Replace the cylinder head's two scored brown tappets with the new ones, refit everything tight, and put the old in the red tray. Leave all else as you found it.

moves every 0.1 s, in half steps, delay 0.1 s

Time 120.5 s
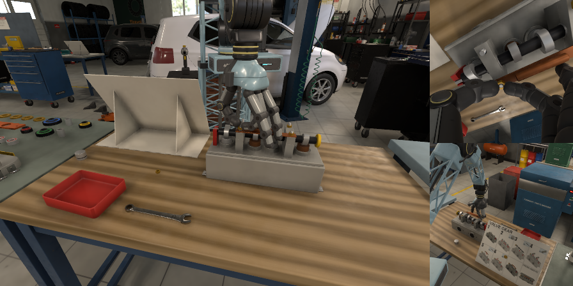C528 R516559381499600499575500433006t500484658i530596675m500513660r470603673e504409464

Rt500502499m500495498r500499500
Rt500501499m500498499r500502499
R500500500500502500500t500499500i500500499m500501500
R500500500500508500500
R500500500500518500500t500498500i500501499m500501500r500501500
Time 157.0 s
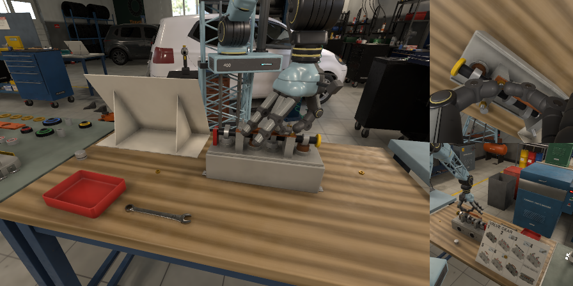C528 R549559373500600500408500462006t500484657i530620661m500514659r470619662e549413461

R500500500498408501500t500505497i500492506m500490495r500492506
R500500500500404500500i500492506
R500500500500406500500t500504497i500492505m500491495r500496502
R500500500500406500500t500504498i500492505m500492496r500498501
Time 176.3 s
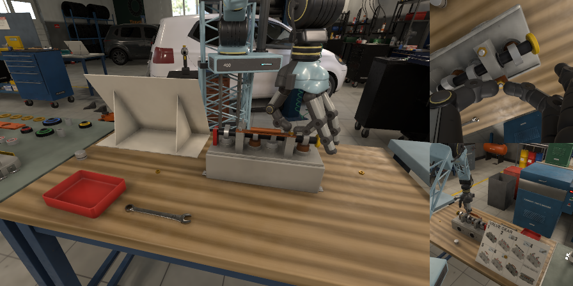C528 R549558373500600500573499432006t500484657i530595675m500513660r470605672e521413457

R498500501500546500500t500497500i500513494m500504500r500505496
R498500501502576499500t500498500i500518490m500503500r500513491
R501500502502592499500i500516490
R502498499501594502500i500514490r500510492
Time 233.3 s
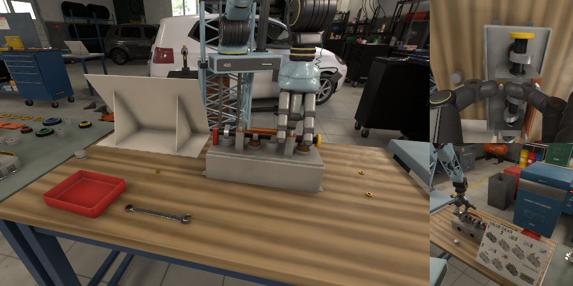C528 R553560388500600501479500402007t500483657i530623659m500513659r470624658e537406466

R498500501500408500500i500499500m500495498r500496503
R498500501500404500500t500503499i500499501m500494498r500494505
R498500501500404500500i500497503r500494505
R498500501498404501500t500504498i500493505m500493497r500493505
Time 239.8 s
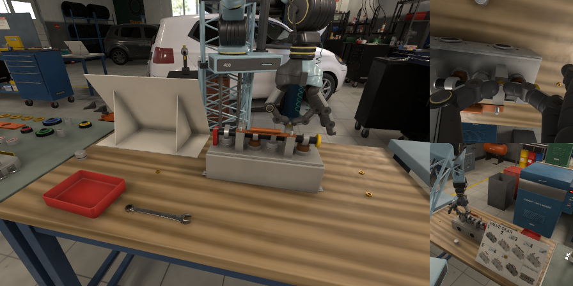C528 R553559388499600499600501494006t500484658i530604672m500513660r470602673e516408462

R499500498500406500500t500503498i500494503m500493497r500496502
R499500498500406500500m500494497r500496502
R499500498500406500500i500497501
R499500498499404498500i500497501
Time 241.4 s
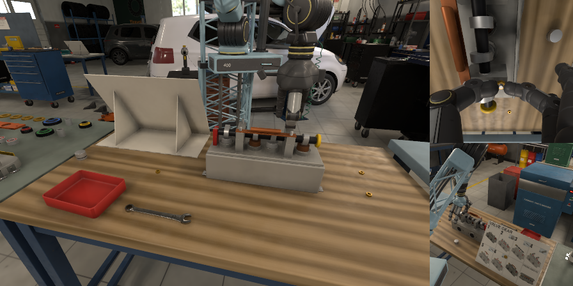C528 R552560388501600500529500596007t500483658i530597676m500514660r470596675e494417458

R502500499500578500500t500498500m500503500
R500500500500592500500
R500500500502596499500t500499500i500502499m500502500r500502499e542482509
R500498500502596499500i500515492m500501500r500514493
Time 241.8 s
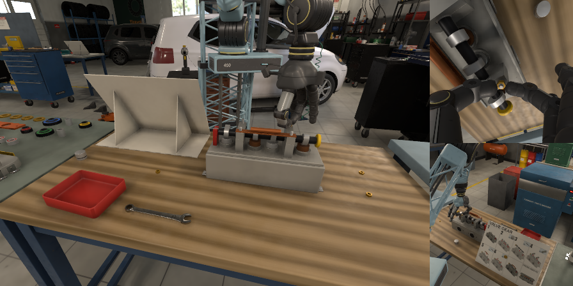C528 R553560388501600499574500567012t500481658i530597676m500517660r470596675e502413459

R500500500500596500500i500517490r500517490
R500500500501594502500i500516490r500516490
R501500502503594500500i500512491r500515489
R500500500502594499500i500511491r500511492
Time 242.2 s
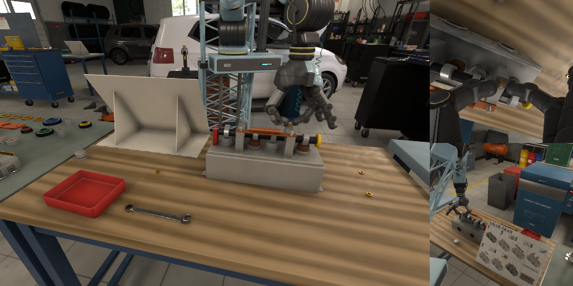C528 R553560388500600499599500513013t500481658i530613667m500517660r470612667e511410461

R500498500500596500500r500508494
R498498501500596500500i500505496
R500500500500594500500
R499500498501594502500i500501499
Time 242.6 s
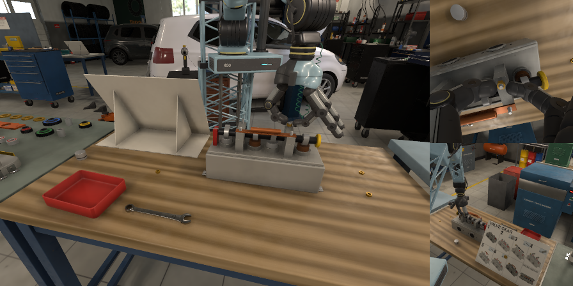C528 R553560388500600499580500440013t500481658i530624657m500517660r470624657e521407463

R500500500501594502500
R501500502500594500500r500501499
R500500500500594500500
R500500500502594499500e535498504
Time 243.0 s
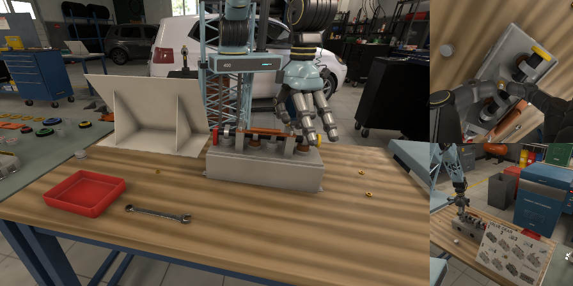C528 R553560388499600500525500403013t500481658i530624657m500517660r470624658e531406465

R500500500502588499500
R498502501500558500500
hold
R500500500
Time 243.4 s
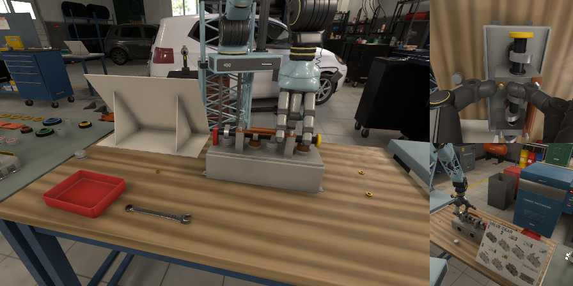C528 R553560388499600501474500404013t500481658i530625657m500517660r470623658e538406466

hold
Rt500501500m500498500
hold
Rt500503499i500498502m500495498r500500499
R500500500500498500500t500501500i500501500m500499500r500501499
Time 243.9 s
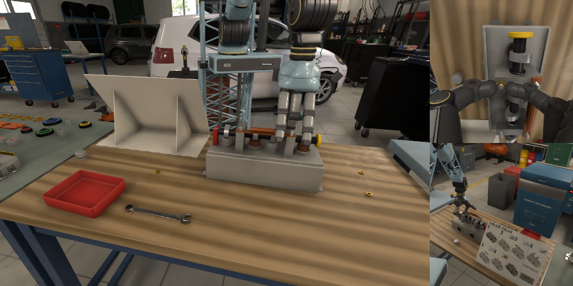C528 R553560388499600500474500403011t500482658i530625657m500516660r470623658e538406466

Rr500502498
R500500500500494500500t500502499i500499501m500496499r500502498
R498500501500484500500t500503499i500496503m500495498r500500499
R498500501500454500500i500495504r500499501
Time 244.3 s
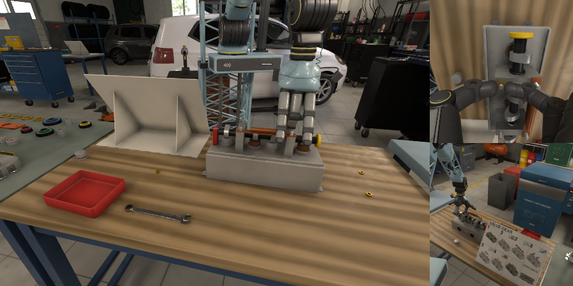C528 R553560388499600500476500403008t500483657i530624657m500514659r470621660e538406466

R498500501500426500500
R498500501500408500500i500494505m500495498r500501499
R498500501500404500500t500503499i500493506m500494498r500499501
R498500501498404501500i500493505m500493497r500497502
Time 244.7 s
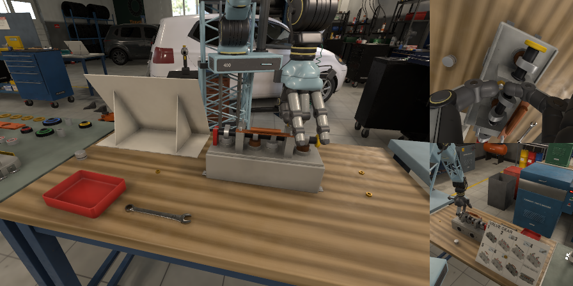C528 R553559388499600500522500402006t500484657i530619662m500513659r470619662e532406465

R498500501498404501500t500504498i500496503r500496503
R498500501500404500500m500492496r500495503
R498500501500406500500t500505497i500495503m500491495r500493505
R498500501500406500500i500494504m500490495r500492505
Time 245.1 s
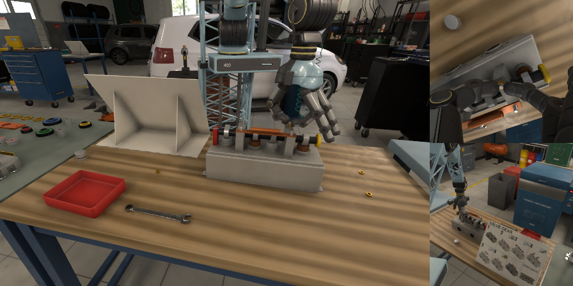C528 R553559388499600499579501439006t500484657i530613667m500513660r470614665e523407463

R500500500500404500500i500493504m500491496r500492505
R499500498500404500500i500493504r500492505e441516490
R497500500499406498500i500494503m500492496r500492504
R499500498499406498500t500504498i500494503r500494503
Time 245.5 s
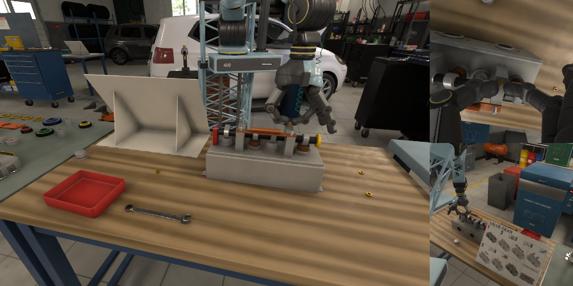C528 R553559388499600499600501494006t500484657i530606671m500513660r470606671e513409462

R499500498500404500500i500495503r500495502
R499500498500404500500i500495502m500493497r500495502
R499500498500404500500
R500500500500406500500
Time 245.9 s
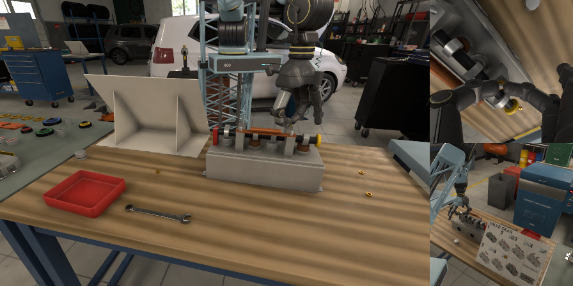C528 R553559388500600499576500566006t500484658i530598675m500513660r470597675e502413460

R500500500500412500500i500498501
R500500500500444500500t500503498m500494497
R500500500500478500500
hold
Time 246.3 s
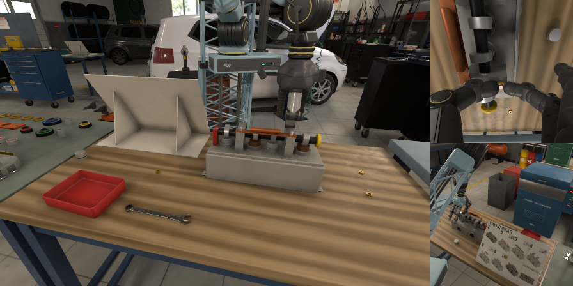C528 R552559388501600500527500596006t500484658i530595676m500513660r470595676e494417458

hold
Rt500502499i500501500m500496498
R500500500500502500500t500501499i500501500m500499499
R500500500500508500500t500499500i500499500m500501500
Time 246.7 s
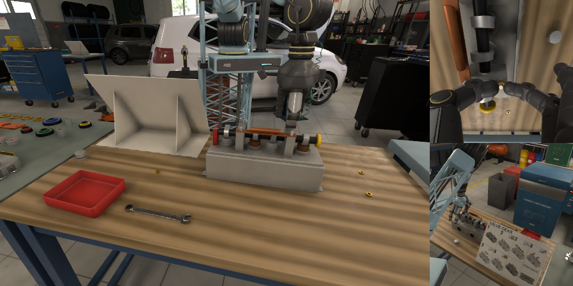C528 R553559388501600500526500597006t500484658i530595676m500513660r470595676e494417458

R500500500500518500500i500499500
R500500500500546500500t500498500m500501500
R502500499500576500500t500498500m500502500
R502500499500592500500t500497500m500503500
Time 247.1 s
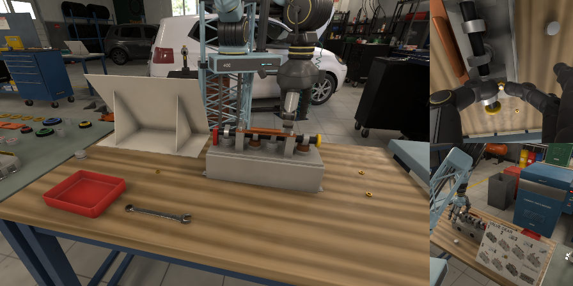C528 R552559388501600500547500588008t500483658i530594676m500514660r470595676e496416458

R500500500500596500500t500498500
R500500500500596500500i500511494r500511494
R500498500500596500500i500517491r500517491
R500498500500596500500i500517490r500517490
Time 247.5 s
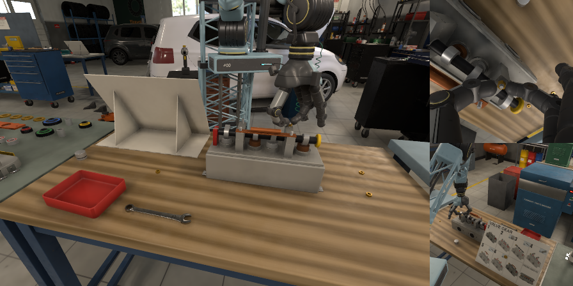C528 R553560388500600499592500538013t500481658i530600674m500517660r470601673e507411460

R498500501502594499500i500516489r500515490
R500500500502594499500i500514490r500513490e541490507
R500500500500594500500r500510492
R500500500501596502500i500506495
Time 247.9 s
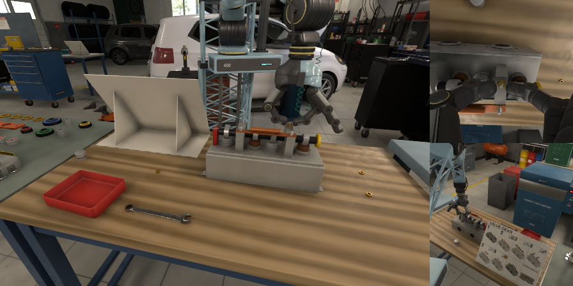C528 R552559388500600499596500471013t500481658i530621660m500517660r470620661e516408462

R501500502500596500500r500503498
R500500500500594500500
R500500500500594500500i500503498
R500500500502594499500
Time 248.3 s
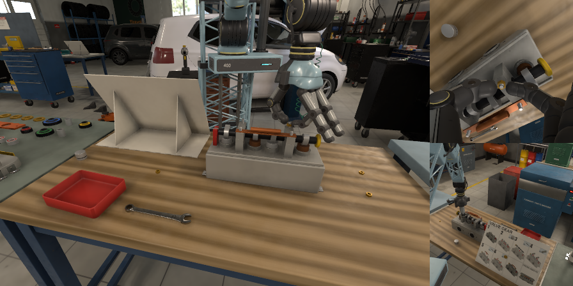C528 R552559388499600499563500422013t500481658i530622659m500517660r470625657e526406464

R500500500502594499500i500502498
R500500500500594500500
R501500502500588500500
R501500502500556500500
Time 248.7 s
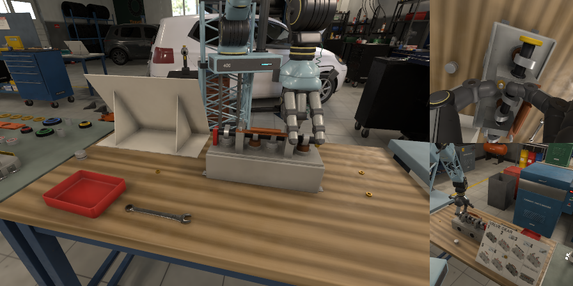C528 R553559388499600500491500400013t500481658i530625656m500517660r470625657e535406466

R500500500500522500500
hold
R500500500
Rt500502500m500499500
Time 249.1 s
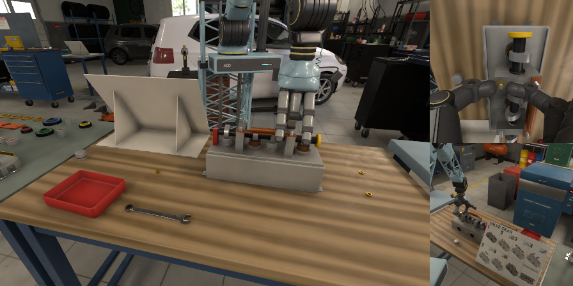C528 R553559388499600500474500403013t500481658i530625656m500517660r470625657e538406466

Rt500501500
Rt500503499i500497502m500495498r500499501
R500500500500498500500t500501500i500499500m500499500r500500499
hold
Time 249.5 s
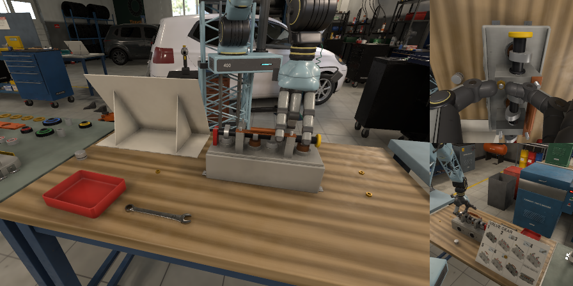C528 R553559388499600500474500403009t500482657i530623658m500514659r470624657e538406466

R500500500500494500500t500504498i500498502m500493497r500499501
R501500502500484500500t500500501i500501499m500500501r500503497
R501500502500454500500t500501500i500501500m500499500e474500494
R500500500500424500500t500502499i500498502m500496498r500501499
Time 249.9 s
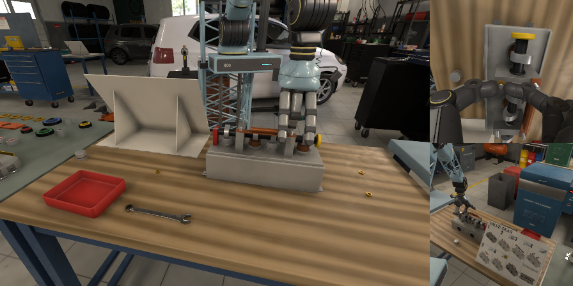C528 R553559388499600500480500402007t500484657i530623658m500513659r470621660e537406466

R498500501500408500500i500495504m500496498r500499500
R498500501498404501500i500493505m500495498r500499501
R500500500498404501500t500503499i500493506r500499500
R500500500500406500500i500495504m500494497r500500499
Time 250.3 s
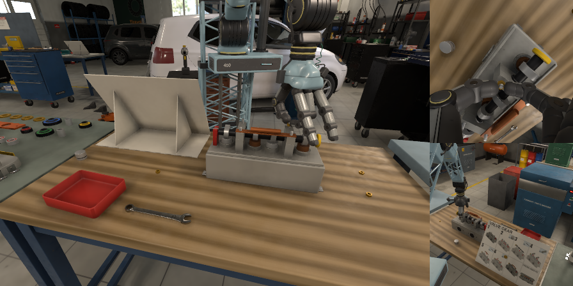C528 R553559388499600499547500412007t500484657i530618662m500514659r470617664e529406465

R500500500500406500500t500504498i500493505m500493497r500498501
R498500501500404500500t500505498i500494504m500492497r500492505
R498500501500404500500t500505497i500492505m500491496
R500500500500406500500t500506497i500492505m500490495r500492505
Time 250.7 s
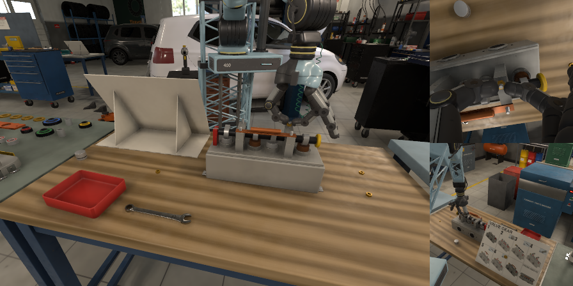C528 R553559388499600499592500461007t500484658i530611667m500514660r470612666e520407463

R500500500500406500500i500492505m500489495r500493504
R500500500498404501500i500492504r500493504
R499500498498404501500i500493503m500490495r500493504
R499500498500406500500i500494503m500491496r500494504
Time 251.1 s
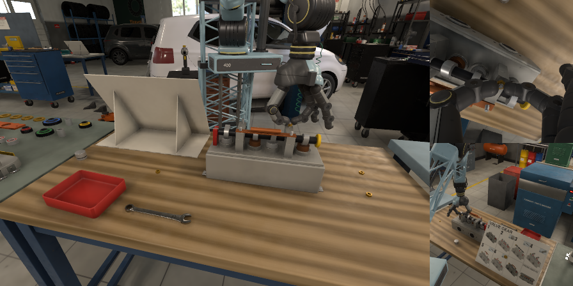C528 R553559388499600499596501528007t500484658i530601673m500513660r470604671e511410461

R499500498500406500500t500505497i500496502m500492496r500494503e440524488
R499500498499404498500r500494503
R499500498500404500500i500498501m500493496
R499500498500412500500t500504498m500493497
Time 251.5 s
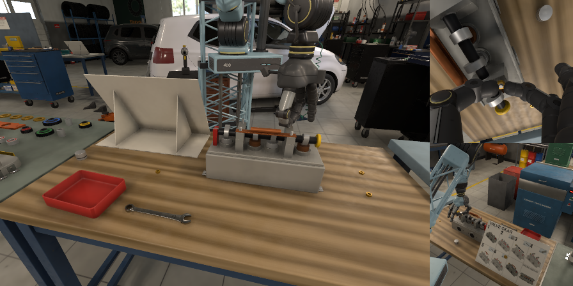C528 R553559388501600499556501583006t500484658i530596676m500514660r470597675e500414459

R500500500500444500500
R500500500499478498500m500494497
Rt500503498
hold
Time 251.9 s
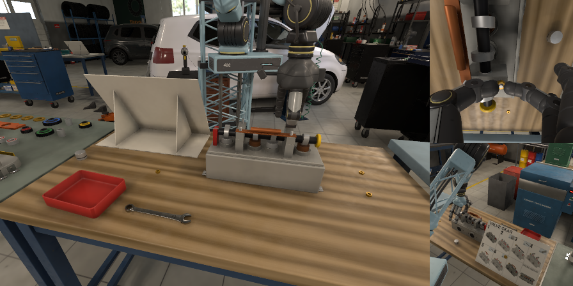C528 R552559388501600499525501597006t500484658i530595676m500514660r470595676e493417458

Rt500502499m500496498
Rt500501499m500498499
R500500500501502502500t500499500m500501500
R500500500501508502500
R502500499500518500500t500498500m500502500
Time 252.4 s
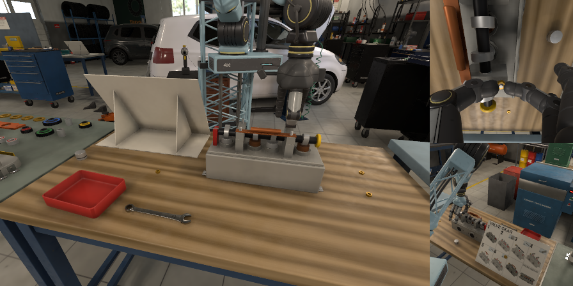C528 R552559388501600499527500596007t500484658i530595676m500514660r470595676e494417458

R500500500500548500500
R500500500500576500500t500497500i500505497m500503500r500505497
R503500500500592500500t500498500i500516491m500502500r500516492
R501500502502596499500i500520488r500517490
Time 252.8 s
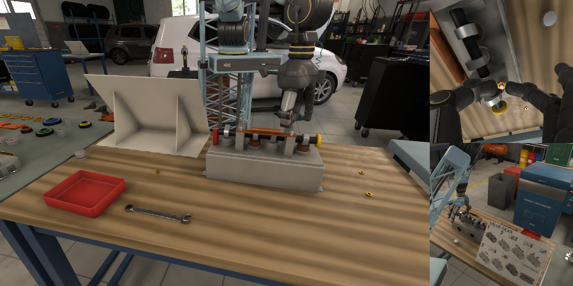C528 R553559388501600499561501579012t500482658i530598675m500516660r470598674e498415459

R500500500502596499500i500519488r500516490
R497500500500594500500i500514490r500514489
R500498500500594500500i500509493r500511491
R500498500500596500500i500506495r500507494
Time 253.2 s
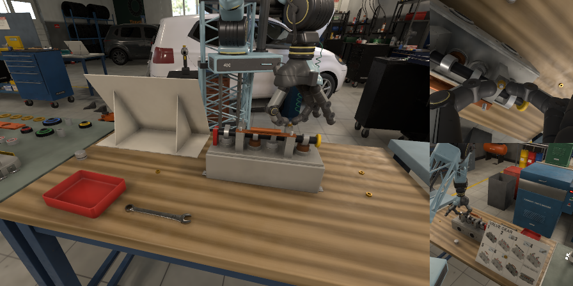C528 R552559388500600499598500522013t500481658i530620661m500517660r470619661e509410461

R500500500500596500500r500504497
R500500500501594502500
R501500502503594500500
R500500500502594499500
